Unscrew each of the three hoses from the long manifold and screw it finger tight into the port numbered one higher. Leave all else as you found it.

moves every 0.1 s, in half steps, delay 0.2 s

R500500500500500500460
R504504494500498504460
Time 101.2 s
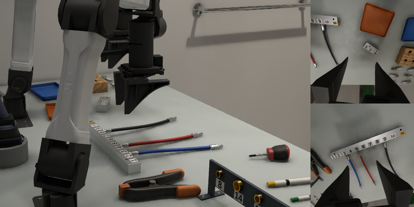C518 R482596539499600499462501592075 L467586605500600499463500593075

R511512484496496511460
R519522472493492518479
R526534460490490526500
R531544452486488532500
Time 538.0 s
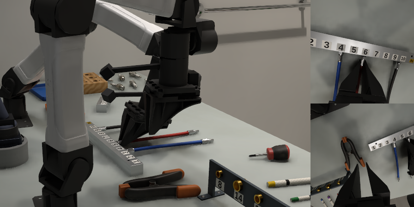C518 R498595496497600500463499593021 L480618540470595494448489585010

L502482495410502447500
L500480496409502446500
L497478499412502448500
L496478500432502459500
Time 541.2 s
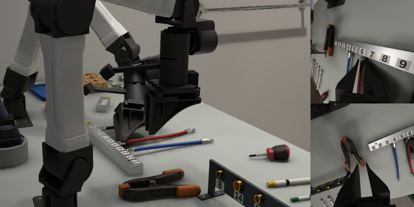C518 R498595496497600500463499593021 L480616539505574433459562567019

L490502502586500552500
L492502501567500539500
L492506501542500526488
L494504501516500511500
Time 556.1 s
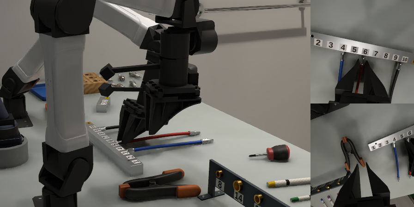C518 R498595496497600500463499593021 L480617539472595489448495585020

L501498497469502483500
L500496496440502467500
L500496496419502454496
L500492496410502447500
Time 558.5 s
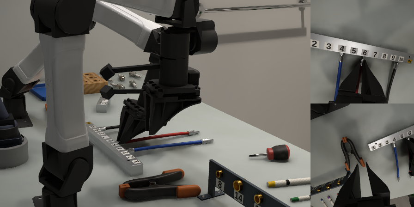C518 R498595496497600500463499593021 L479617538469595494448489585010

hold
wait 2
L498502501
L500496500
L504488500
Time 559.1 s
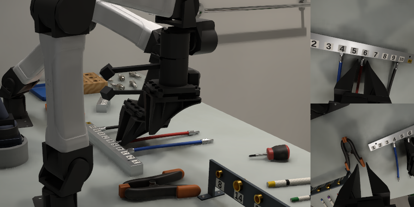C518 R498595496497600500463499593021 L479617538469595494448488585022

L509480501
L510476502500500500500
L508478503499500498500
L504482505499500498500
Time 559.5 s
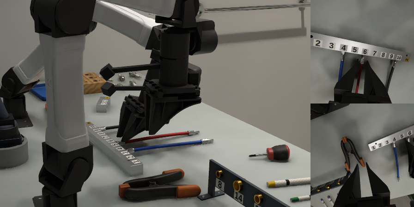C518 R498595496497600500463499593021 L480614539469595495448488585022

L504484505498500496500
L505484502
L505484502
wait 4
L506492504498500496508
L506500504499500498500
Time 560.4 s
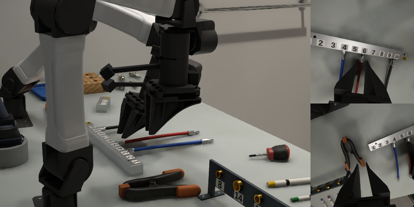C518 R498595496497600500463499593021 L480612539469595494448488585022

L503510503500500500500
L498522501501500502500
L496532502
L493536503503498503500
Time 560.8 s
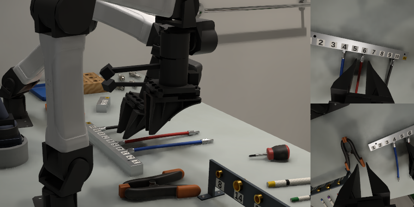C518 R498595496497600500463499593021 L481612539469595494448488585030

L492534501
L494528501
hold
L496514502501500502500
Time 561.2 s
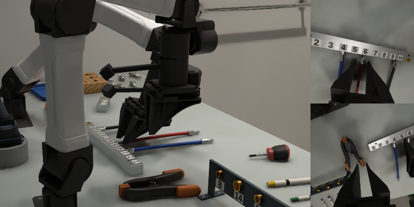C518 R498595496497600500463499593021 L480616538469595495448488585030

hold
L496510500502500504489
hold
hold
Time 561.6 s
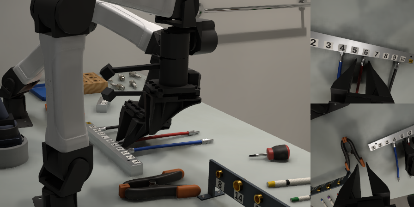C518 R498595496497600500463499593021 L480618539469595494448488584030

L497506499
L497506499501500502487
hold
hold
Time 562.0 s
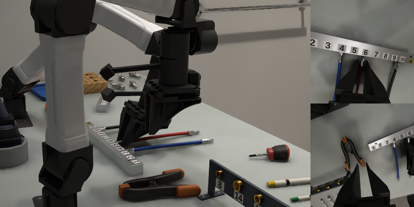C518 R498595496497600500463499593021 L480618539469595495448488584019

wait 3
L502496499495500498500
L504488498486500493500
L503486497462500477500
L503484497436500462500
L504482498418500450500
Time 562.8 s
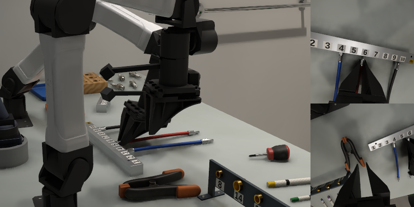C518 R498595496497600500463499593021 L480618539470595492448491585010

L502482499409500446500
L500480500409500446500
L496478502414500448500
L494478502435500460500
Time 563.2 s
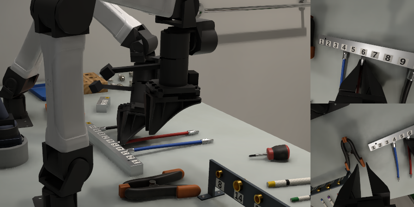C518 R498595496497600500463499593021 L480617539496586449452543576010

L496480502458500474510
L499488498483502490509
L500496496502500504500
L500502496530500520500
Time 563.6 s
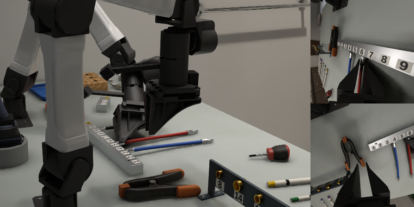C518 R498595496497600500463499593021 L480616539511563424465575557020

L504504498558500534500
L503506497577502543500
L497510499588500552500
L490508502589500555500
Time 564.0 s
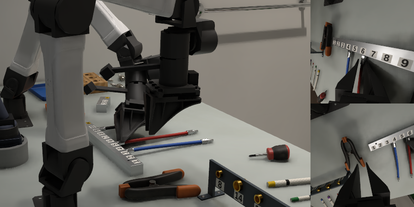C518 R498595496497600500463499593021 L481616539503578438457557570019

L491502504586500552500
L493502503565500540500
L494506502542502526487
L496504502517500510500
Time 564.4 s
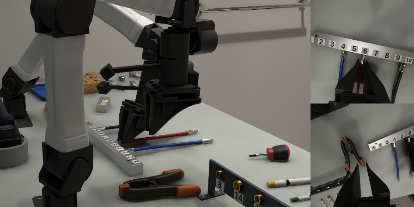C518 R498595496497600500463499593021 L480617539476595482447503585019

L499500498497500499500
L501498497468502481500
L500498496439502465500
L499496494420502452500
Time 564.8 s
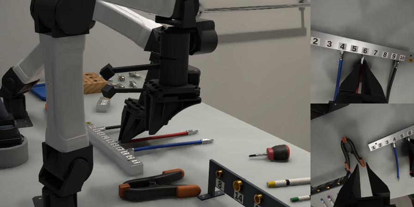C518 R498595496497600500463499593021 L480617539471595490447493585010

L499494494412502447500
L497490493410502447500
L498488494412502448500
L498488494434502459500
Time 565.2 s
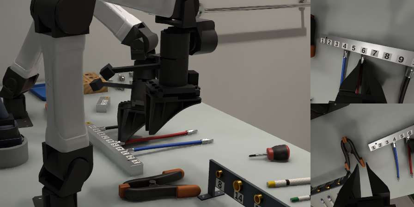C518 R498595496497600500463499593021 L481616539495586449452542577010

L498488494458502472510
L499492494484502487509
L501498493502502499500
L501504493531500517500
